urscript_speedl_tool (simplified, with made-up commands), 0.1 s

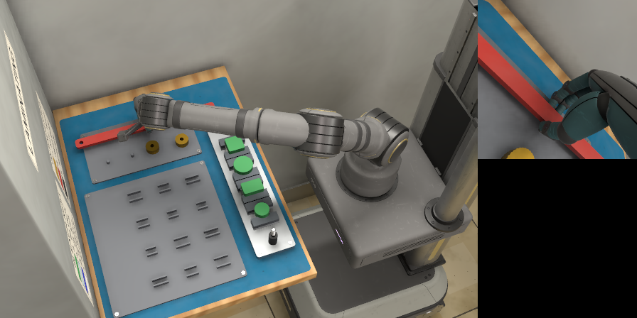R -212 1138 853, -2 100 6, -35 -6 94, 17, tips 13 23 104, 20 53 105, 5 53 105. Base. Camera 1980, 0 83 55, 100 0 0

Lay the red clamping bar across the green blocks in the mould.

speedl(in_tool([0.000, 0.007, -0.147, 0.00, 0.00, 0.00]), a=5)
rq_move(249)
set_thumb([0.000, 0.000, 0.000])
set_index([0.000, 0.000, 0.000])
set_middle([0.000, 0.000, 0.000])
set_base([0.000, 0.000, 0.00])
